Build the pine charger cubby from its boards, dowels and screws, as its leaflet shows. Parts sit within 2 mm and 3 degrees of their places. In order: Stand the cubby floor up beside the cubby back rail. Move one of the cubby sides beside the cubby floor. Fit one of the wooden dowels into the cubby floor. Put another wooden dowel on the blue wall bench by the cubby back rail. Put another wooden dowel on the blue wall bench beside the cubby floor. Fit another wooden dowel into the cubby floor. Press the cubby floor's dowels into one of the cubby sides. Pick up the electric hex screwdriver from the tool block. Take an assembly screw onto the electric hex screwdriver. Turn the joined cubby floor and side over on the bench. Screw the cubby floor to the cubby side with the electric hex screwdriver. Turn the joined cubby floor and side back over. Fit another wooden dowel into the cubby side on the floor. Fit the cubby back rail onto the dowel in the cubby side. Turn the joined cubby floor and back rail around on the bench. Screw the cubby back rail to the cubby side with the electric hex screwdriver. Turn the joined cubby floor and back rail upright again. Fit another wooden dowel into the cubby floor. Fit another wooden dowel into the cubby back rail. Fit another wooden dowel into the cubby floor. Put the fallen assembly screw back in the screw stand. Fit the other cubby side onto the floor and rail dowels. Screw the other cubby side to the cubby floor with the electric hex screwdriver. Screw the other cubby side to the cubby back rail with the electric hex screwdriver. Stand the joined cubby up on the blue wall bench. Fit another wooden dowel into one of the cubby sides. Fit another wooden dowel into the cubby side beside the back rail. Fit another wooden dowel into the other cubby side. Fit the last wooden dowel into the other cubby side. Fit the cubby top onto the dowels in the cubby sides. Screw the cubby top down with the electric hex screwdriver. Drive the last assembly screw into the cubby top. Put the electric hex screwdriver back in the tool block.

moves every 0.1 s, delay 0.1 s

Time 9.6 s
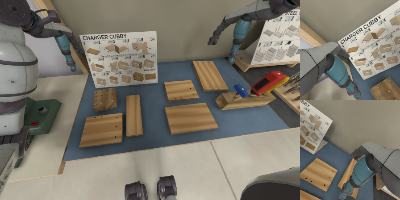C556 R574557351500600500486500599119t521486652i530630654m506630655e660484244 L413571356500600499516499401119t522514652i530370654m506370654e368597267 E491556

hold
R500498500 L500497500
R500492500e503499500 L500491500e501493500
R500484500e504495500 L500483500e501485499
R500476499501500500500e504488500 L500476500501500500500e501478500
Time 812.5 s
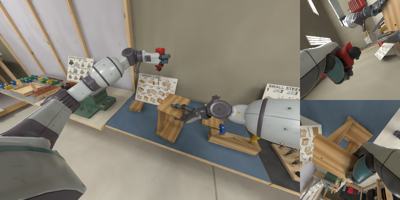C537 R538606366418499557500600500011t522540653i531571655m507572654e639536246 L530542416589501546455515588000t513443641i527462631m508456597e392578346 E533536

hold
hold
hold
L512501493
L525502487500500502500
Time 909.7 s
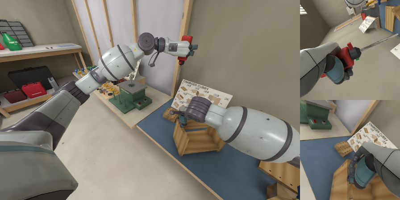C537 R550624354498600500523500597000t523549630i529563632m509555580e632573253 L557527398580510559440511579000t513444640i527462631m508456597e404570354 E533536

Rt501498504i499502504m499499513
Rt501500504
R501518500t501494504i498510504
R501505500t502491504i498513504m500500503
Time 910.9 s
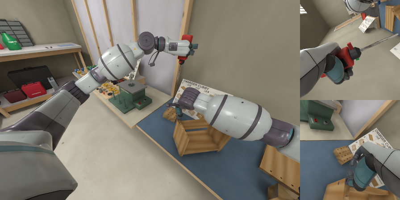C537 R549628374508600498512501599006t524539633i527577635m508554593e623569264 L557527398580510560440511579000t513444640i527462631m508456597e403569353 E533536

R497526548501492494500
R496526548502492494500e468505527
R497525549502492494500e467504526
R497525550502492494500e464505526
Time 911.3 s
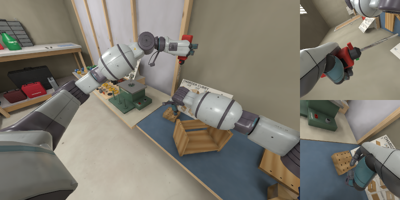C537 R549638394517599499501501600005t524540633i527577635m508554593e610571276 L557527398580510560440511579000t513444640i527462631m508456597e403569353 E533536

R497526548501493495500e461508525
R497526546502493495500e458509524
R498527536502494496500e464511518
R498528520502496497500e476513509
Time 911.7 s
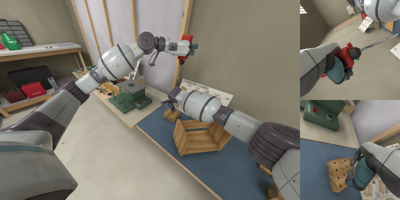C537 R549648413524597501491501600005t524540633i527577635m508554593e594573287 L557527398580510560440511579000t513444640i527462631m508456597e403570353 E533536

R500523506
R501512501
hold
hold
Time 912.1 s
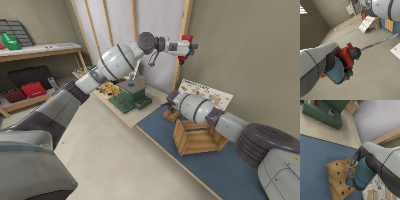C537 R549655417526597502488501599005t524540633i527577635m508554593e587577289 L557527398580510559440511579000t513444640i527462631m508456597e403570353 E533536

hold
hold
R499506500
R500511499500501500500
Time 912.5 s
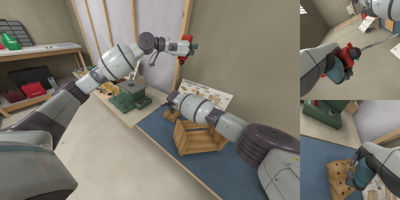C537 R549655417526597503488500599005t524540633i527577635m508554593e588577289 L557527398580510559440512579000t513444640i527462631m508456597e403570353 E533536

R500513499
R500509500
R499506500
hold
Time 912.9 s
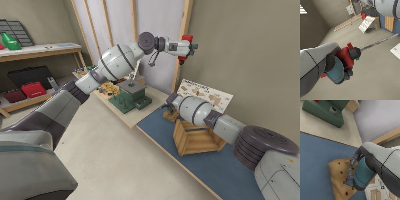C537 R549660417526597503489500599005t524540633i527577635m508554593e586579289 L557527398580510559440511579000t513444640i527462631m508456597e403570353 E533536

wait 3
Rt500501500i500498500
Rt500504500i500495500
hold
Rt500504500i501495500
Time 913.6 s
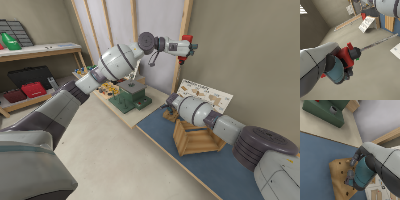C537 R549660417526597503489500599004t524541633i527575635m508554593e586580289 L557527398580510559440511579000t513444640i527462631m508456597e403570353 E533536

Rt500503500i501495500
Rt500503500i501495500
Rt499503500i500495500
Rt500503500i500496500
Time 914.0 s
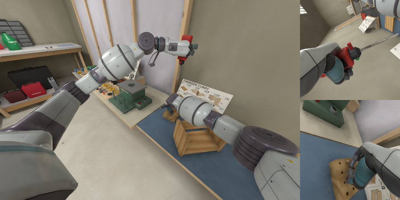C537 R549660417526597503489500599000t524545633i528569636m508554593e586580289 L557527398580510559440511579000t513444640i527462631m508456597e403570353 E533536

Rt500501499i500498499
Rt501504498i501496497m500500497
Rt501507496i501493495m501499496
hold
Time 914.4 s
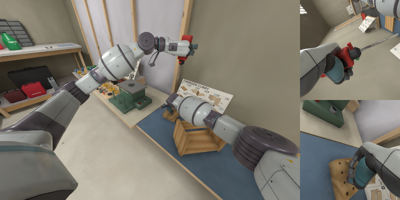C537 R549660417526597503489500599000t524546633i527567636m508554592e586580289 L557527398580510559440511579000t513444640i527462631m508456597e403570353 E533536

Ri501493497m500500496
Rt501505498i501495498m500500496
Rt501504498i501496498m500500496
Rm500500496
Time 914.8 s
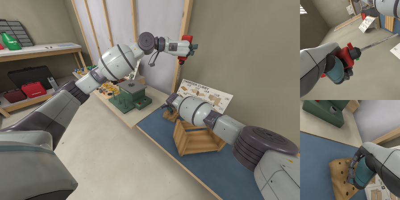C537 R549660417526597503489500599000t524546633i527567636m509554587e586580289 L557527398580510559440511579000t513444640i527462631m508456597e403570353 E533536

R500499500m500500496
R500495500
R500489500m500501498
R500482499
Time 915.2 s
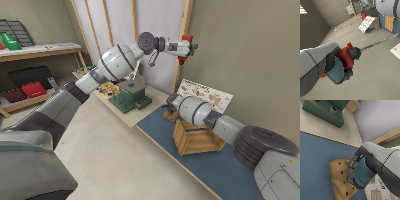C537 R549659417526597503489500599000t524546633i528567636m509553582e586579289 L557527398580510559440512579000t513444640i527462631m508456597e403570353 E533536

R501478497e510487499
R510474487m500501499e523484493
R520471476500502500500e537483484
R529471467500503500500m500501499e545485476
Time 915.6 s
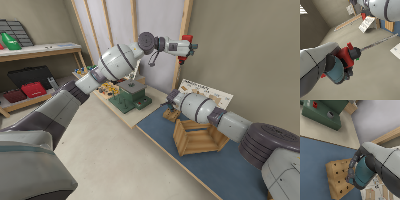C537 R550651415526596503489500599000t524546633i528567636m509555581e591575288 L557527398580510559440512579000t513444640i527462631m508456597e404570353 E533536

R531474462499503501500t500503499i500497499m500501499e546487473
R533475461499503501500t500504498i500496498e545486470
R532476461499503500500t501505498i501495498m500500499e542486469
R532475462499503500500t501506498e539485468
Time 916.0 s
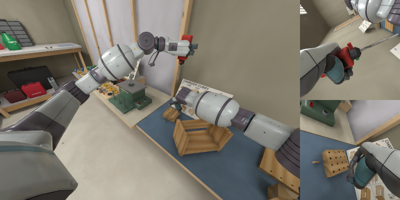C537 R561640400526597503493499600000t524548632i528564634m509556580e610569277 L557527398580511559440511579000t513444640i527462631m508456597e403570353 E533536

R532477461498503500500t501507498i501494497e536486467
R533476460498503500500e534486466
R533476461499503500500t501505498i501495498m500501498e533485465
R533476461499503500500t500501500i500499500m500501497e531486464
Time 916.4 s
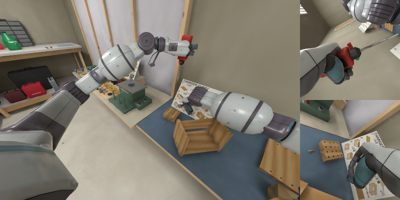C537 R574630385526597502497499600000t524549632i528564635m509556579e625564263 L557527398580510559440512579000t513444640i527462631m508456597e403570353 E533536

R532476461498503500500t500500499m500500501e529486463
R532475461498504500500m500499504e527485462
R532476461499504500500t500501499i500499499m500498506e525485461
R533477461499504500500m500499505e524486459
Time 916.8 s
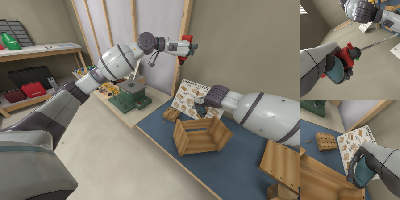C537 R587620368526597500501499600000t524548632i528565635m509556579e637558248 L557527398580510559440512579000t513444640i527462631m508456597e403570353 E533536

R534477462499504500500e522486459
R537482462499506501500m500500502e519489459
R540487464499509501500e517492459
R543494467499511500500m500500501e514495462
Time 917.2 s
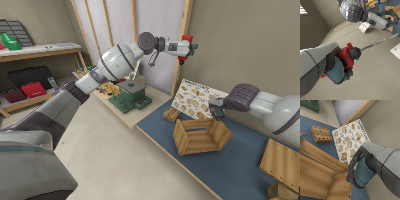C537 R601611353526597499507499600000t524548632i528565635m509555584e646553230 L557527398580510559440512579000t513444640i527462631m508456597e403570353 E533536

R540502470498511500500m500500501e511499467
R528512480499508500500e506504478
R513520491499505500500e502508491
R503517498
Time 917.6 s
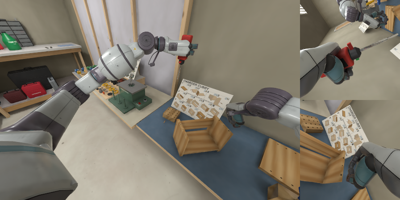C537 R616611340525597495521500598000t524548632i528565635m509554585e651552217 L557527398580510559440511579000t513444640i527462631m508456597e403570353 E533536

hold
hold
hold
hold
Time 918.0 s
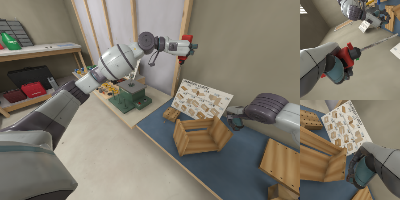C537 R617615340525597493523501597000t524548632i528565635m509554585e651554216 L557527398580510559440512579000t513444640i527462631m508456597e403569353 E533536

hold
R489495512500496500500t500501500i500500499m500500501
R476491525500492500500t500497500i499505500m500500503
R466492535500489500500t500493501i499510501e489496535
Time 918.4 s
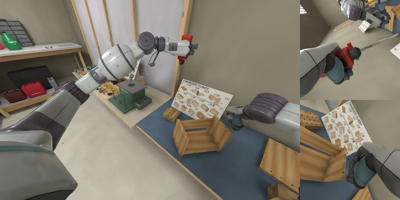C537 R615615341525597494521501598000t524548632i528565635m509554585e650554218 L557527398580510559440511579000t513444640i527462631m508456597e403570353 E533536

R464498538500488500500t500492501i498511501m500500503e486498538
R463500539501488500500i499507500m500500503e484500539
R463500539501488500500m500500505e482502540
R463500538501487500500i500501500e481502539
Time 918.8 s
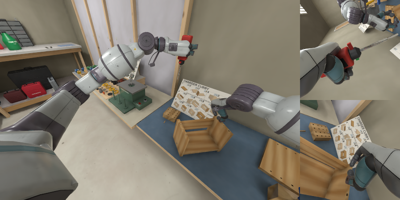C537 R601613357526597498505501600004t524541633i526576636m509554589e645553233 L557527398580510560440512579000t513444640i527462631m508456597e403570353 E533536

R463501539501487500500e480502537
R462504539501488500500e478504537
R463508539501488500500e476506536
R464514537501488500500e475509534
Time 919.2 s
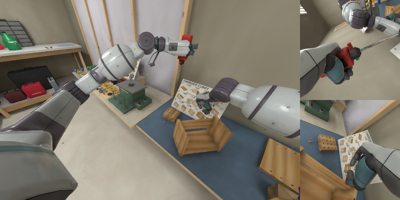C537 R586614373526597502488501599006t524539633i526577636m509554593e636554250 L557527398580510560440511579000t513444640i527462631m508456597e403569353 E533536

R466517537501488500500e474510532
R466523535501489501500e473514531
R467526534501489501500e472515530
R469528533501489500500
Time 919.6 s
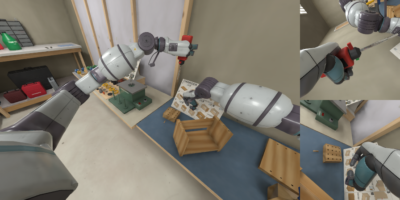C537 R572621389525597506472501596006t524539633i526577636m509554593e625558264 L557527398580510560440511579000t513444640i527462631m508456597e403570353 E533536

R469529533501489500500
R469530533501490500500
R469530533501490501500e464517526
R469530533501490501500e461516526
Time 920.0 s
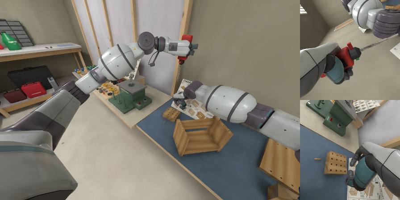C537 R559632403524597510458501591006t524539633i526577636m509554593e612564276 L557527398580510560440511579000t513444640i527462631m508456597e403569353 E533536

R470530533501490500500
R471531531501490500500
R474531528501491500500
R483530519502494500500
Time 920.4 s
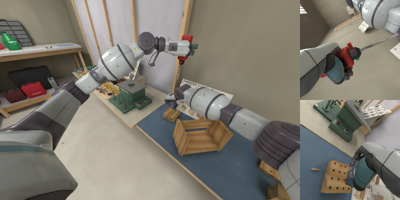C537 R547645417522597513445501584006t524539633i526577636m509554593e594571287 L557527398580510560440511579000t513444640i527462631m508456597e403569353 E533536

R492527508
R500517501
R502506500501500500500
hold
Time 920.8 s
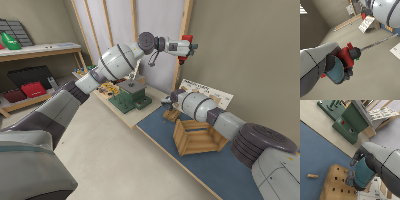C537 R542655422521597515441500580006t524539633i526577636m509554593e585578290 L557527398580510559440512579000t513444640i527462631m508456597e403569353 E533536

hold
R500506499
R500511499e498503500
R500514499e496504501
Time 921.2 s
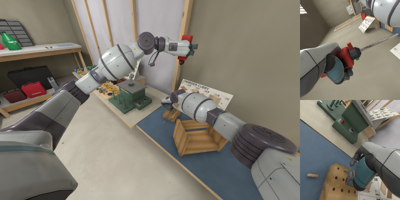C537 R542656422521597516441500580006t524539633i526577636m509554593e584579290 L557527398580510559440511579000t513444640i527462631m508456597e403570353 E533536

R500509500
R500505500
hold
hold
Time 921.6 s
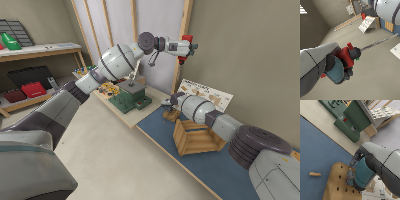C537 R542660422521597515441500580006t524539633i526577636m509554593e583580290 L557527398580510559440511579000t513444640i527462631m508456597e403570353 E533536

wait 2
Rt500503500i500498500
R500500500t500506500i500495500
hold
Rt500504500i501495500
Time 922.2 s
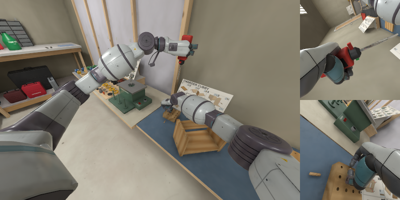C537 R542660422521597515441500580001t524543633i527574636m509554593e583580290 L557527398580510559440511579000t513444640i527462631m508456597e403570353 E533536

Rt500503500i501495500
Rt500499500i501495500
Rt500498500i500495500
Rt501502498i500498498m500500499
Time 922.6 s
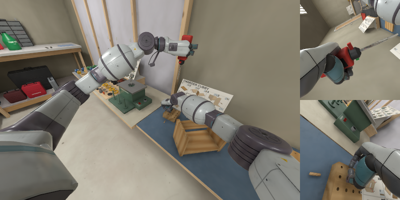C537 R542660422521597515441500580000t524545634i528569636m509554593e583580290 L557527398580510559440511579000t513444640i527462631m508456597e403570353 E533536

Rt501507497i500497497m500500496
Rt501510495i501495496
Rm500500496
Rt501508497i501493497m500500496
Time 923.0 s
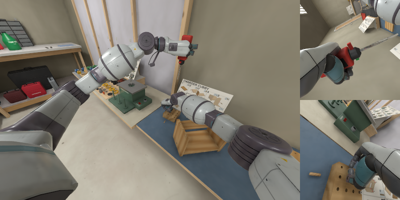C537 R542660422521597515441500580000t524546633i527568635m509554589e583580290 L557527398580510559440511579000t513444640i527462631m508456597e403570353 E533536

Rt501505498i501495498m500500496
Rt501503499i501497499m500500496
R500499500m500500496
R500495500m500500496
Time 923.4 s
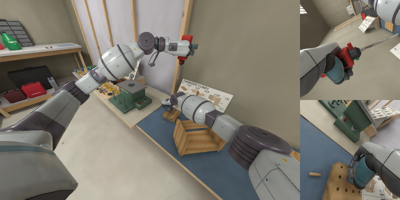C537 R542660422521597515441500580000t524546633i528568635m509555585e583580290 L557527398580510559440511579000t513444640i527462631m508456597e403570353 E533536

R500489500t500504499m500500496
R500481499
R502476497500501500500
R513474486500505500500
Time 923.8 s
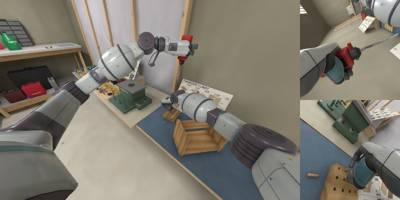C537 R542655422521596516441500580000t524546633i528568636m509555580e585578290 L557527398580510559440512579000t513444640i527462631m508456597e403570353 E533536

R526475473499508500500e545481481
R535476464499511500500t501504498i500496498m500501499e553481473
R538479461499512501500t501505497i500495497e551484470
R537480460500512501500t501506497i501494497e547488468
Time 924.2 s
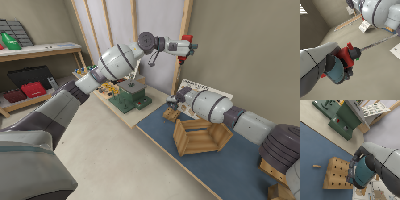C537 R552644410523596513451500587000t524546633i528568636m509555580e600571283 L557527398580510559440512579000t513444640i527462631m508456597e403570353 E533536

R537481460499512500500t501507496i501493496e543488467
R537480460499512500500t501508496e539489467
R537481461499512500500i501492496e536489467
R538481461499512500500e534489466
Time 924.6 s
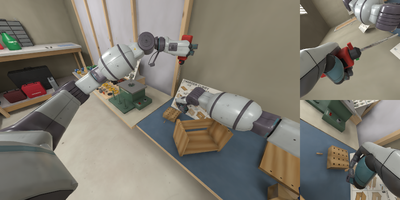C537 R567636394524597510466499594000t524547633i527568636m509556579e619567270 L557527398580510559440512579000t513444640i527462631m508456597e403570353 E533536

R538481460498513500500e531489466
R538480460499513500500e529489465
R537480460499512500500e527488464
R537481460499512500500e525488464
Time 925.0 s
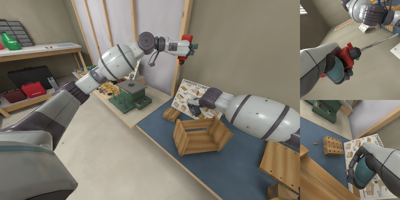C537 R582628378525597505483499599000t524546633i527568636m509556579e632563255 L557527398580510559440512579000t513444640i527462631m508456597e403570353 E533536

R537480461498513500500e523488464
R538481461498513500500e521489465
R538480461499512500500e520488463
R538481460499512499500e519489462
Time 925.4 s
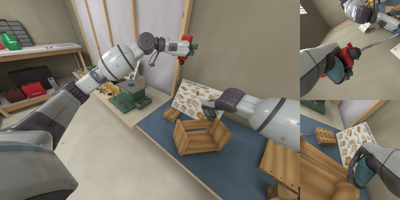C537 R597620362525597500500500600000t524546633i527568636m509556579e642558239 L557527398580510559440512579000t513444640i527462631m508456597e403570353 E533536

R537480460499512499500e517488462
R537481461499513500500e515489462
R535483464499512500500e512490464
R525499474498508500500e507498476
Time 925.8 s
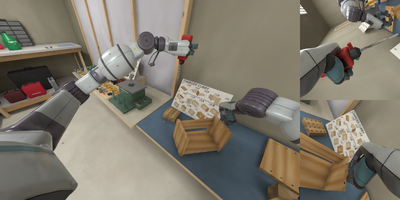C537 R612612345525597497517499598000t524546633i527568636m509556579e649554223 L557527398580510559440511579000t513444640i527462631m508456597e403570353 E533536

R513515486498504500500e503505488
R504518495499502500500
Rt501506497i501494497m500500499
Rt501503498i501496498
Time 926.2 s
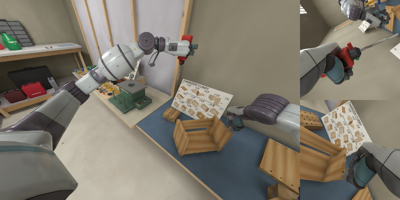C537 R617615339525597494523500597000t524546633i527568636m509556579e651555216 L557527398580510559440512579000t513444640i527462631m508456597e403570353 E533536

hold
Rm500500501
hold
R499502498501500499500
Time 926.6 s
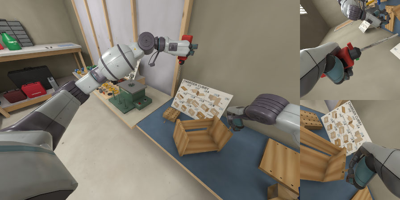C537 R617615340525597494523500597000t524546633i528568636m509556579e651555216 L557527398580510559440511579000t513444640i527462631m508456597e403570353 E533536

R497506496504500497500
R497509495504500496500
R500508497503500497500t500504498
R502505499
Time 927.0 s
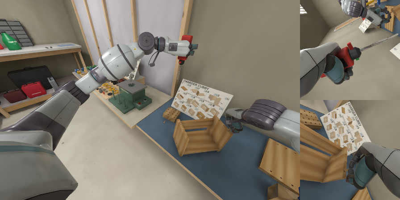C537 R616618338529596498523496597000t524546633i528568636m509556579e651556214 L557527398580510559440511579000t513444640i527462631m508456597e403570353 E533536

hold
hold
hold
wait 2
R501500500
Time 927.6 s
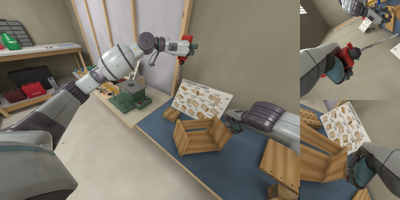C537 R617619338529596498523495597000t524546633i528568636m509556579e651557214 L557527398580510559440511579000t513444640i527462631m508456597e403570353 E533536

R501501501
R502502501
R501502501
R502501501
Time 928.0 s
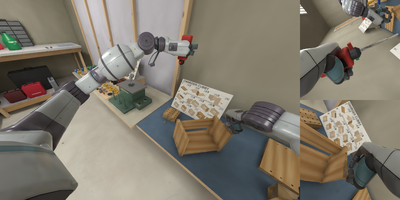C537 R617619339529596498523495597000t524546633i528568636m509556579e651557214 L557527398580510559440512579000t513444640i527462631m508456597e403570353 E533536

R501501501
R501501500
R500501500
R500502500
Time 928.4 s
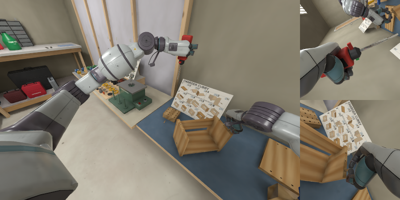C537 R618620339529596498523495597000t524546633i528568636m509556579e651558214 L557527398580510559440511579000t513444640i527462631m508456597e403570353 E533536

R500503500
R500504500
R501504500
Rt501505498i500496498
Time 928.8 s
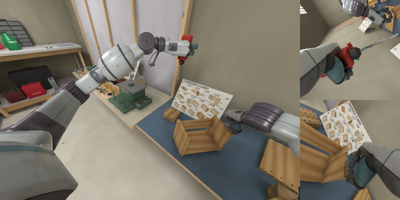C537 R618620339529596498523495597000t524546633i528567635m509556579e651558214 L557527398580510559440511579000t513444640i527462631m508456597e404570353 E533536

Rt502506497i501495497
Rt502507497m500500499
Rt502508497i501494497
Rt501506498i501495498
Rt500502499i500498499m500500501
Rt500499500i500501500m500500501
hold
Rt500499500
